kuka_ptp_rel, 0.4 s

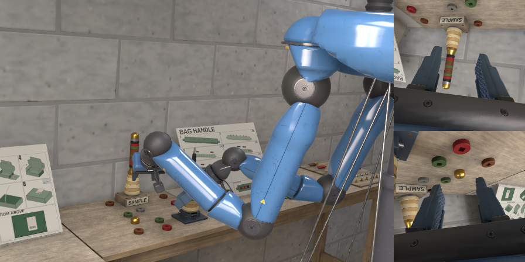R joints -45 13 98 -7 -66 9, 506 183 96, 57 43 -70, -60 80 0, 46. L joints 28 8 119 42 -92 -43, 552 301 189, 68 -39 -62, 50 87 0, 49. Torso joints 617. Base. Camera -514 1198 622, 68 -71 -20, -71 -70 8

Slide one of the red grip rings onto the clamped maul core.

R: PTP_REL {A1 0.03, A2 2.22, A3 -9.83, A4 1.63, A5 8.38, A6 -1.90}
